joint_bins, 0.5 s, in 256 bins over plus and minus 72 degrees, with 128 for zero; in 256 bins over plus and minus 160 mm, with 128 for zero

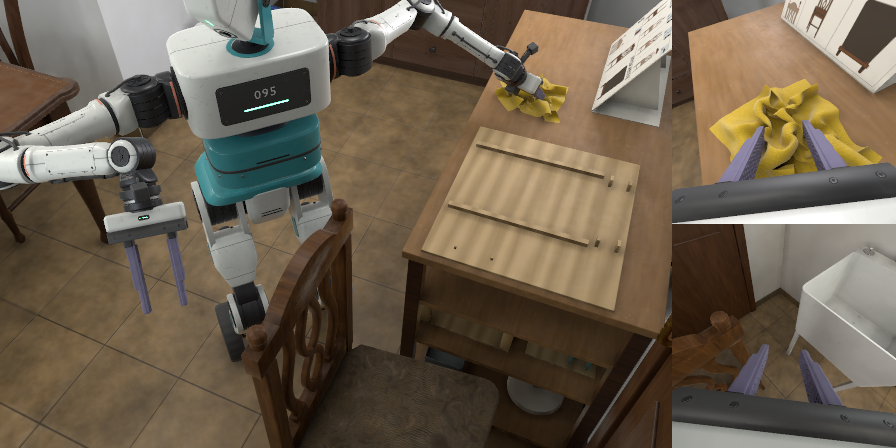R joints 99 70 -80 127 -114 84 64, 513 -309 1036, 66 -9 -75, -13 -99 0, 52. L joints 97 128 -124 76 38 -50 -86, -50 886 781, -28 66 -69, 92 39 0, 62. Torso joints 313. Base. Camera 1206 -239 1880, -64 24 -73, 37 93 -3

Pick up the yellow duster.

128 128 128 128 128 128 128 103 128 128 128 128 128 128 128 83 128 128 128 128
